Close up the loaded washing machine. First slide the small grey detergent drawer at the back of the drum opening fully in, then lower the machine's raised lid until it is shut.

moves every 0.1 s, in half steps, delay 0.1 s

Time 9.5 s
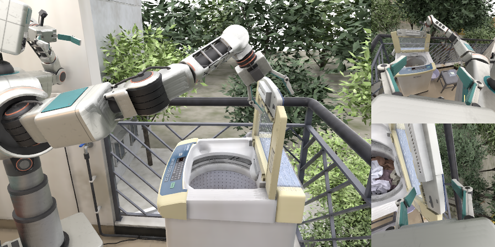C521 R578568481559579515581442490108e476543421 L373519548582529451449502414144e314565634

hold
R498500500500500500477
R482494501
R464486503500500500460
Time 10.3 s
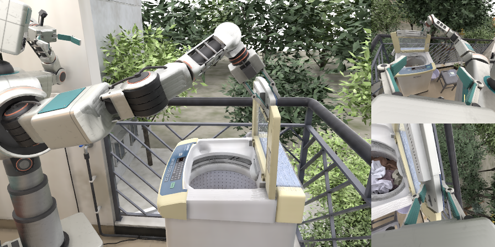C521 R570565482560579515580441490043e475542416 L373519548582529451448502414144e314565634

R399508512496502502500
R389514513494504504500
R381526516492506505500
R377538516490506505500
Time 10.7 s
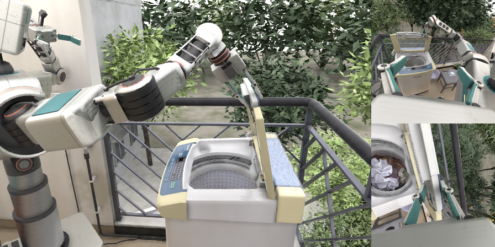C521 R555566483560579513580441490042e473542408 L373519548582529451448502414144e314565634

R377550516488508505500
R377560514488508505500
R383570516488508503500
R391578513488508503500
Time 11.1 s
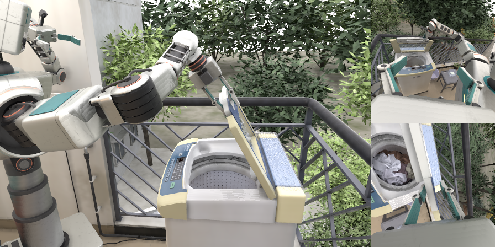C521 R538572486559581508581442490042e472542404 L373519548582529451448502414144e314565634

R397588512488508503500
R403596512490508503500
R411604513490508503500
R419610513492506503504
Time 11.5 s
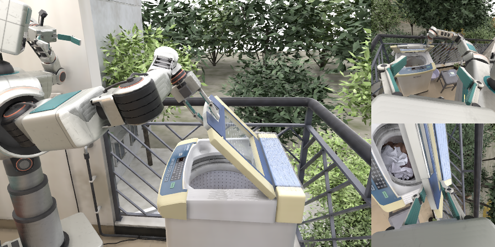C521 R519587488558582499581442490043e473543405 L373519548582529451448502414144e314565634

R429616512494504502500
R439620511496504500512e512526529
R449624510e512530529
R458624507500502500506e510528529
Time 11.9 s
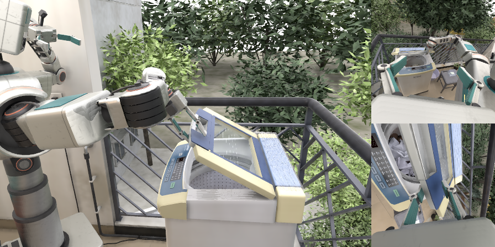C521 R507605489557582494581442491056e475548409 L373519548582529451449502414144e314565634

R470618506e510532525
R478612504500500502503e508522527
R488598503
R492586503500500502505
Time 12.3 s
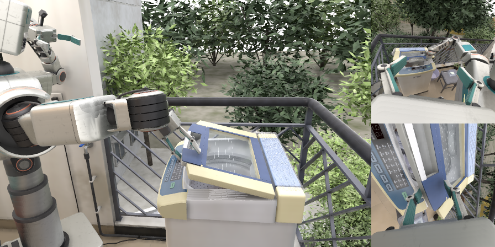C521 R500625490558581493581442490067e477552414 L373519548582529451449502414144e314565634

R496570502
R496556502
R490538503
R480522504
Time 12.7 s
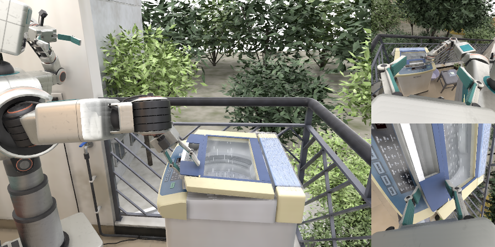C521 R499638490557582493581442491073e478557417 L373519548582529451449502414144e314565634

R472508506
R466498505
R468488505
R474474502
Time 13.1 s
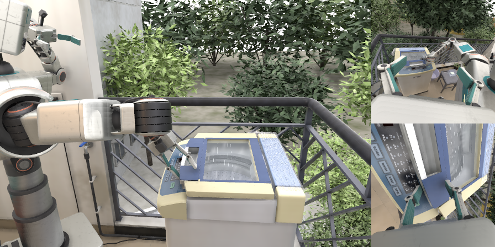C521 R496640491557582493581442490072e478558419 L373519548582529451449502414144e314565634

R482454501
R492438501500500500479
R512432499
R532438495500500500460
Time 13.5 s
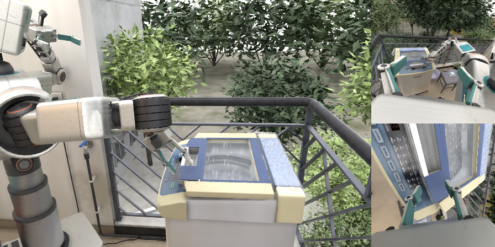C521 R492635491557582493581443490072e478555419 L373519548582529451449502414144e314565634

R546472494500500500460
R548510494500500500460
R536540495500500500468
R522554496
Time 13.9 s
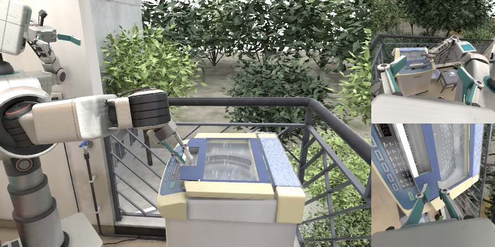C521 R498628491557582493581443490017e477552415 L373519548582529451449502414144e314565634

R510554499
R504550500
R500546500
R500540500500500500500
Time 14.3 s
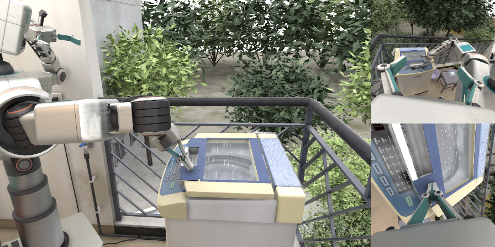C521 R501636490557582493581443490000e478557416 L373519548582529451449502414144e314565634

R500530500
R500526500
hold
hold
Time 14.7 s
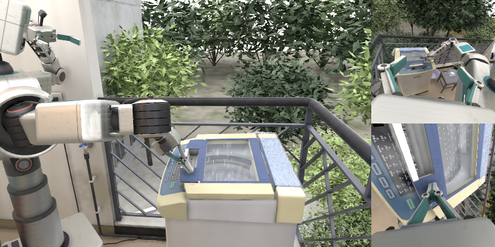C521 R501640490558581493581442490000e478559417 L373519548582529451449502414144e314565634

hold
hold
R498476500
R494440500500500502533
R486398501
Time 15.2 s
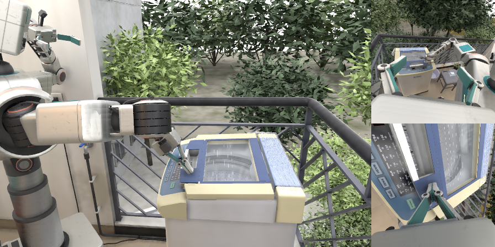C521 R500640490557582493581442491000e478559417 L373519548582529451449502414144e314565634

R474372502500500500540
R460366503500500500540
R452370506500500500540
R446382506500500500540
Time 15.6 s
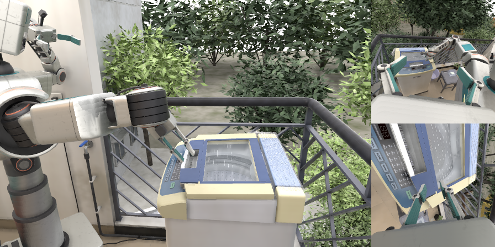C521 R496620491557582494581442490046e477550415 L373519548582529451449502414144e314565634

R446398506498502500540
R460432503498502500530
hold
R492488501
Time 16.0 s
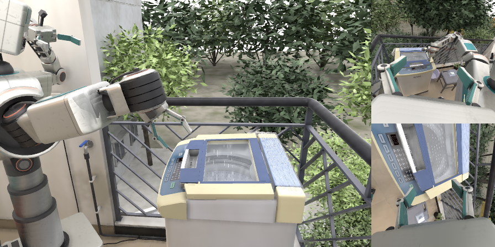C521 R489606492557582494581442490108e474540416 L373519548582529451448502414144e314565634

hold
hold
hold
hold
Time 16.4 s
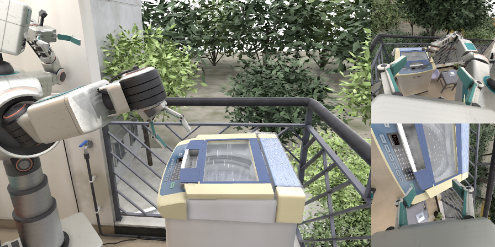C521 R488604492557582493581442490111e474539416 L373519548582529451449502414144e314565634

hold
R500500500
hold
hold
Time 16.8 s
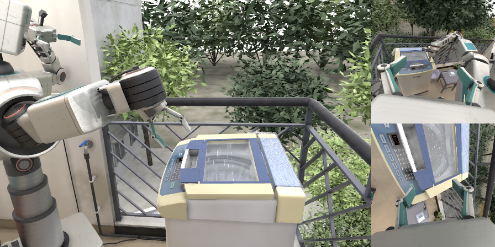C521 R488604492557582493581442490111e474539416 L373519548582529451449502414144e314565634

hold
hold
hold
hold
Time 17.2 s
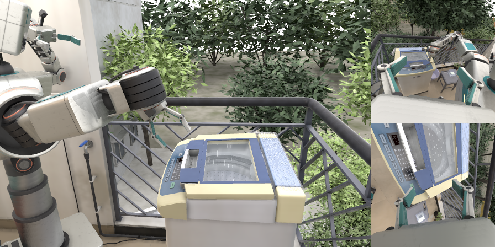C521 R488604492557582493581442490111e474539416 L373519548582529451449502414144e314565634

done
